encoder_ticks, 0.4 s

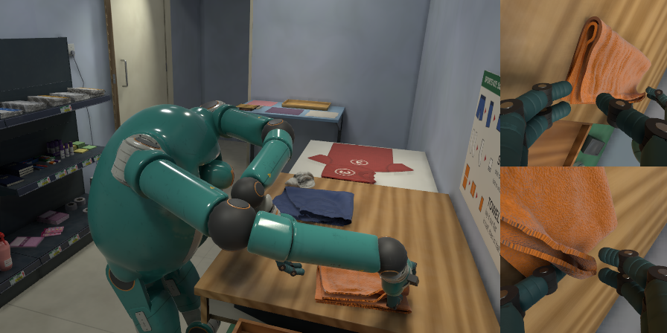R joints 86 51 -77 56 133 -51 -65, 670 -145 906, 25 67 -70, 25 66 71, 29, tips 0 -24 145, 12 23 147, -12 22 147. L joints 116 -6 -84 66 68 -100 -56, 444 -179 949, 54 29 -79, 70 37 61, 24, tips 0 21 146, 12 -20 147, -12 -20 146. Torso joints 458. Base. Camera 544 -1020 1476, -26 91 -33, 96 29 3
3032,2630,1176,2688,3563,1463,1305,29,0,-24,145,12,23,147,-12,22,147,3373,1975,1088,2801,2816,912,1406,24,0,21,146,12,-20,147,-12,-20,146,458,0,0,2048

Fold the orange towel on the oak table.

3026,2640,1184,2685,3565,1451,1295,29,0,-24,145,12,22,147,-12,23,146,3373,1975,1088,2801,2816,912,1406,24,0,21,146,12,-21,146,-12,-21,146,458,0,0,2048
